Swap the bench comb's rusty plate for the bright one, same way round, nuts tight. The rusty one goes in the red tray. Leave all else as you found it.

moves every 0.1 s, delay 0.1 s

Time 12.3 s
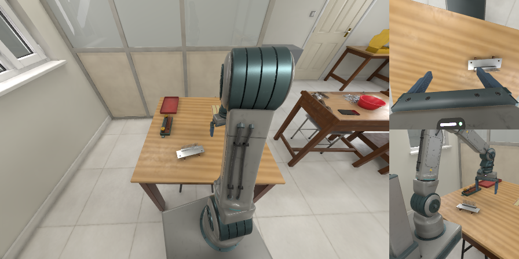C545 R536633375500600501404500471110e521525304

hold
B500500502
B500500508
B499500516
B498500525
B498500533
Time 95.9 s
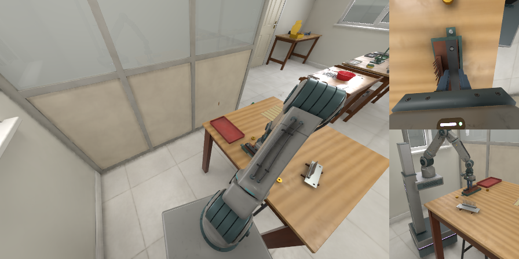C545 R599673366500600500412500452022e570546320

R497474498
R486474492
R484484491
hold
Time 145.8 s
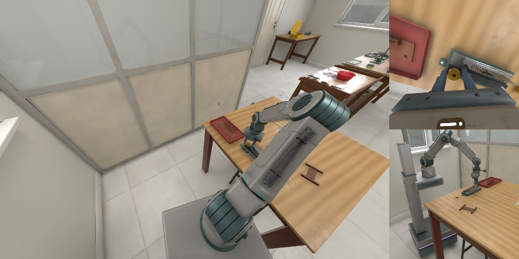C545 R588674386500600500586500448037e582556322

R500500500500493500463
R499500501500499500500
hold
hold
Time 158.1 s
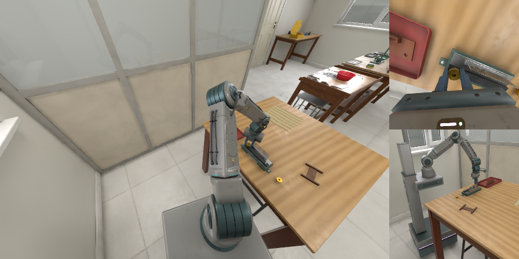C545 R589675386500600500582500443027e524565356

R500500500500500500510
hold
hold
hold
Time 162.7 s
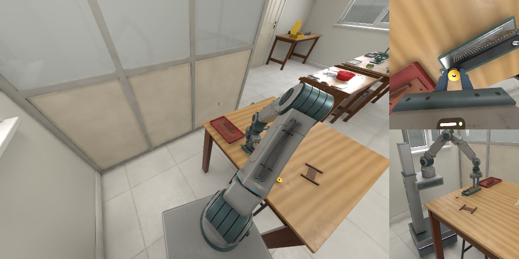C545 R588675386500600500487500401028e570552329

R499501500499563499500
R499501500499563500500
R500501500499562500500
R500501500499562500500
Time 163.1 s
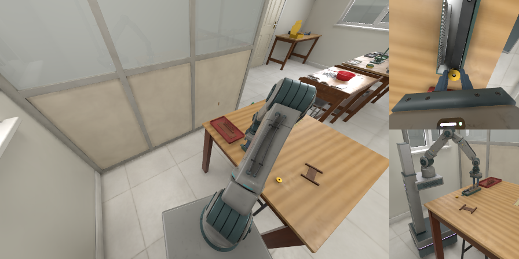C545 R588675386500600500415500448028e562551334

R500501501499563500500
R500501501499563500500
R500501501499562499500
R500501501500562499500
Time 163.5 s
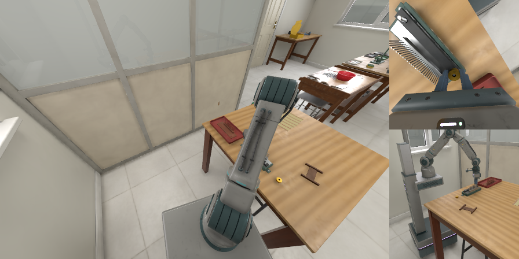C545 R588675386500600500403500522028e555551338

R500501501500562499500
R500501501500563499500
R501501501499563499500
R501501500499562499500
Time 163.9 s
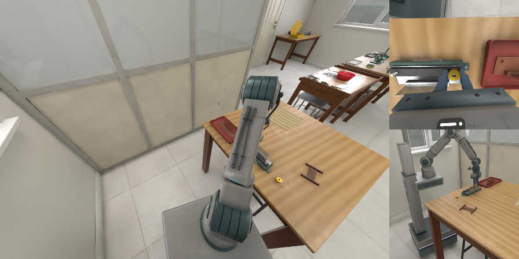C545 R588675386500600500466500594028e545553344

R501501500499562499500
R501501500499563499500
R501501500499563499500
R501501500499562499500
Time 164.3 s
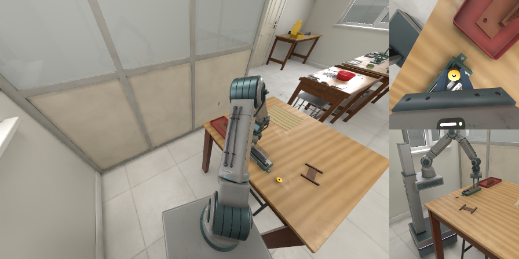C545 R588675386500600500541500591028e539555347

R501500500499562500500
R501500500499562500500
R501500499499563500500
R501500499499561500500
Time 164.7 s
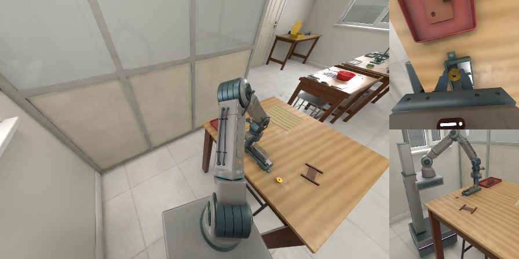C545 R588675386500600500597500526028e531559352

R500500499499554500500
R500500500499543499500
R500500500499526499500
R500500500500511500500
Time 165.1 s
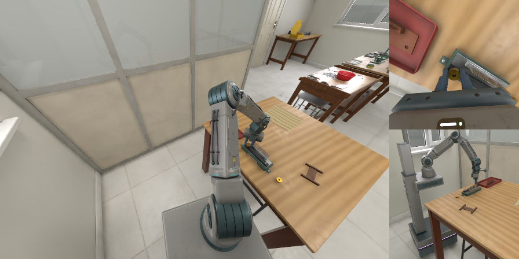C545 R589675386500600500586500449028e523565356

hold
hold
hold
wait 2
R500500500500511500500
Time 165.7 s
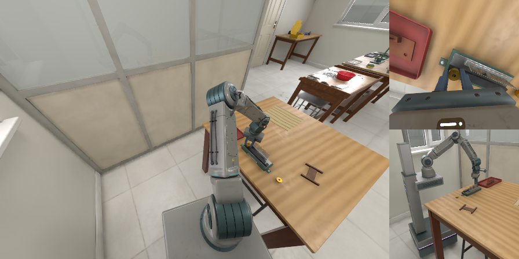C545 R589675386500600500584500446028e523565356

R500500500500521500500
R500500500500526500500
R500501500500524500500
R500501500500515500500
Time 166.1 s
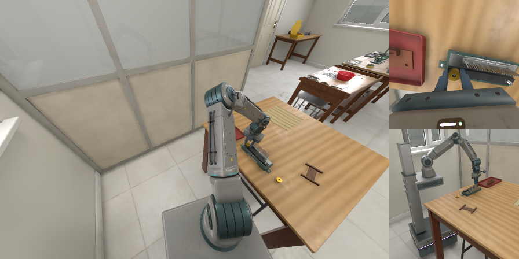C545 R589675386500600500567500426028e522567357

hold
R500500500500501500500
hold
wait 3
R500500500500500500513
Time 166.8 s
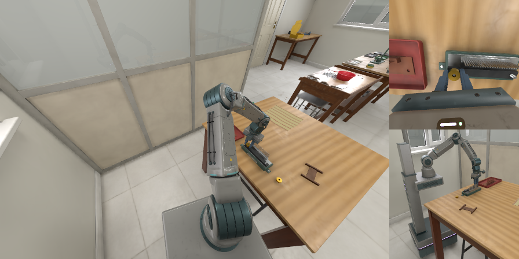C545 R589675386500600500560500420027e521568358

hold
hold
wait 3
R500493500
R500485499
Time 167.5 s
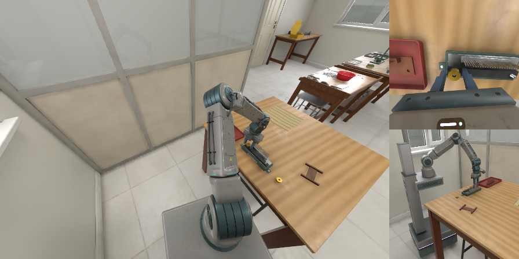C545 R589675386500600500560500420040e521568358

R501473497500495500500
R504467492500487500504
R510474482500470500500
R515488472500454500500
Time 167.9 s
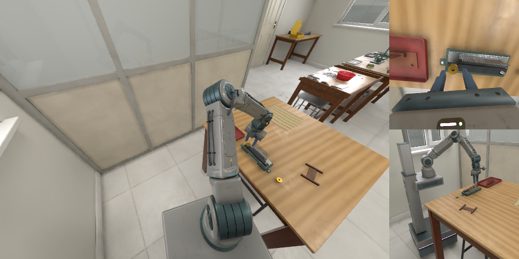C545 R590664384500600500569500428044e522559352

R519497467500446501500
R519499467500444501500
R519499466500444500500
R518500466500444500500
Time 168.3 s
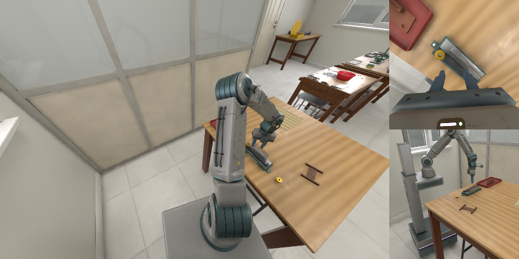C545 R597662370500600500600500495044e534549343

R518500466500444500500
R518500467500444501500
R518499467500444501500
R518499466501444501500
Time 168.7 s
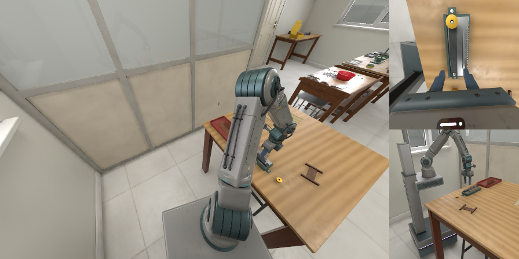C545 R604662357500600500573500568044e546543333

R518500466501444500500
R519500466500443500500
R518500467500443500500
R518501468500445501500
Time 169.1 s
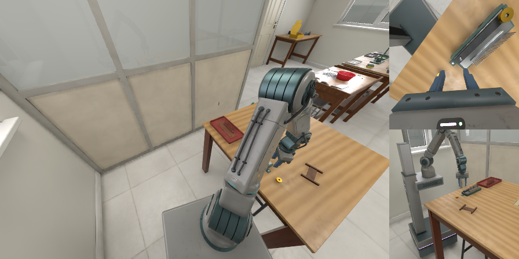C545 R611662344500600500513500599044e554540324

R516507470500451501500
R514514475500459500500
R509521483500471500500
R505524490500482500500
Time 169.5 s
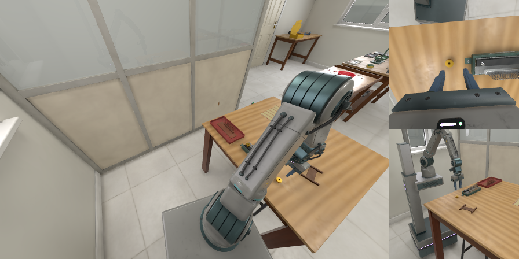C545 R618665332500600500446500584044e564539314

R502523496500492500500
R501518499
R500510500
hold
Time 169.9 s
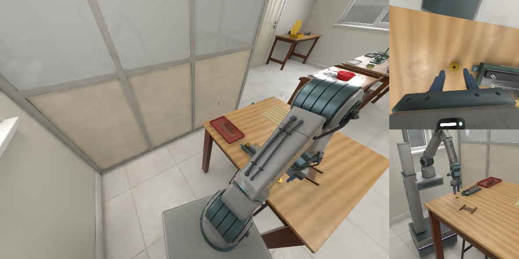C545 R619675330500600500433500574044e572544315

hold
hold
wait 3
R499505500500493500500
R499511500501487500500
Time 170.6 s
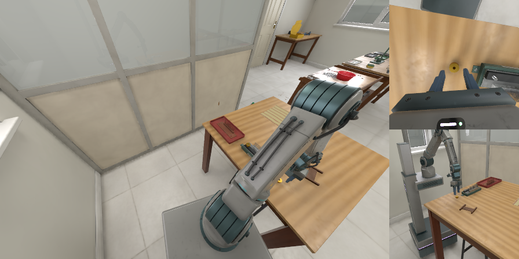C545 R619675330500600500433500574044e572544315

R499517499501486500500
R500520499500489500500
R499518500500493500500
R500513501500497500500
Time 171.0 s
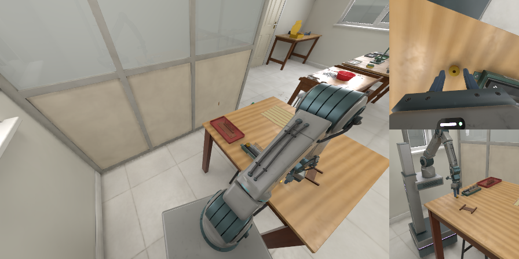C545 R619681329500600500421500562044e576547315

R500506499
R500502500
hold
R500500500500500500460
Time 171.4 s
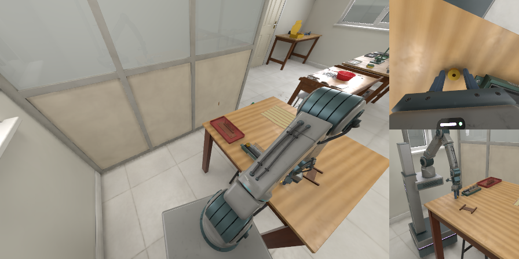C545 R619685330500600500420500560044e579549315

R500500500500500500460
R500500500500500500465
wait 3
R500493500
R500484500
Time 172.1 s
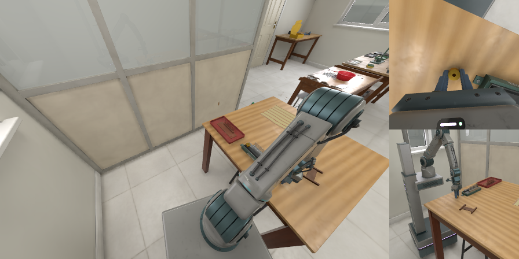C545 R619685330500600500420500559027e578549315

R500471500
R500462500500498500500
R498460503500486500500
R495466506500472500500
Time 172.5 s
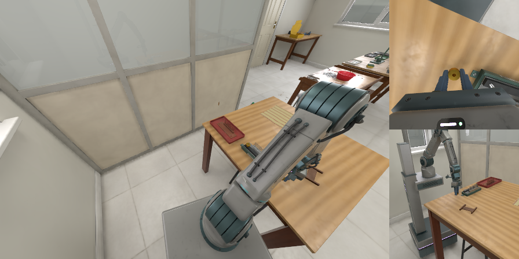C545 R619674330500600500419500559027e572543312

R493480509500458500500
R492492512500449501500
R491499513500445501500
R491500513501444500500
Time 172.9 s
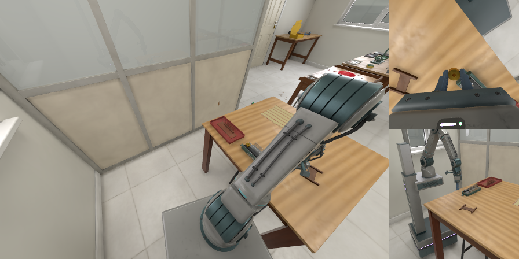C545 R616665333500600500400500509027e568538307

R490500512501444500500
R491500512501444500500
R491500513500444500500
R491500513500444500500
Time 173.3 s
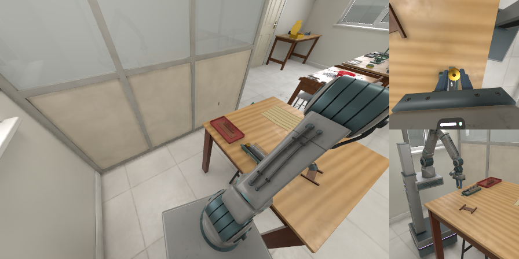C545 R612665338500600500424500435027e570538303

R491500512501444500500
R491500512501444501500
R491500512500444501500
R491500513500444500500
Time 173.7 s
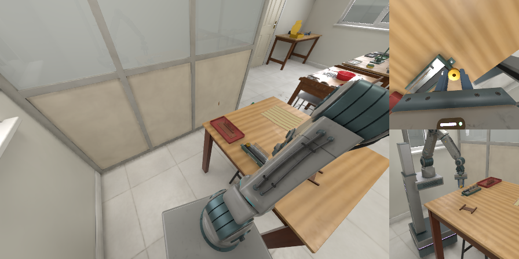C545 R608665344500600500504500400027e575539300

R491500513501444500500
R491501512501447501500
R494505508500462500500e515509493
R496510505500478500500e516510495
